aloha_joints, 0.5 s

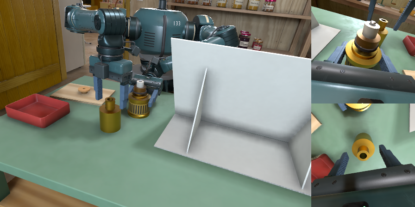R joints 101 26 -96 55 -81 95 -114, 603 -218 93, 0 -1 -100, 60 80 0, 78. L joints 97 -1 -118 101 9 -72 -64, 522 -132 52, 90 -36 -24, -37 -93 0, 74. Torso joints 262. Base. Camera 1154 -183 364, -88 15 -45, 13 99 9
[1.692, -0.013, -2.054, 1.760, 0.156, -1.265, -1.123, 0.68, 1.769, 0.448, -1.676, 0.961, -1.419, 1.661, -1.988, 0.71, 0.262, 0.000, 0.000, 0.000]

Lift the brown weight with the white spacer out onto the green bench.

[1.694, -0.012, -2.052, 1.761, 0.158, -1.263, -1.123, 0.57, 1.883, 0.464, -1.697, 1.140, -1.329, 1.705, -1.485, 0.51, 0.261, 0.000, 0.000, 0.000]
